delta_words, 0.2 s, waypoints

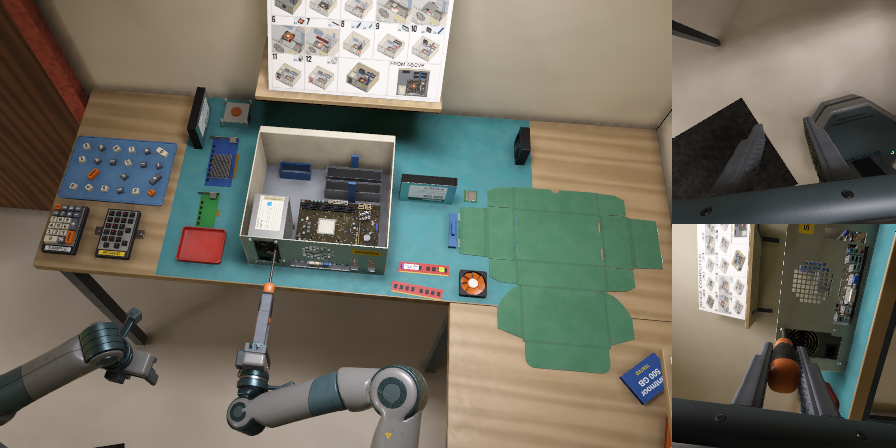R -175 1393 503, 11 2 99, -4 100 -2, 29. L -461 1440 345, 0 100 0, 97 0 -23, 50. Base. Camera 2401, -1 89 45, 100 1 0

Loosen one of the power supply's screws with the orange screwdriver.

R away 2 tipaway 3 tipleft 26 close 9 L right 0 B500500500
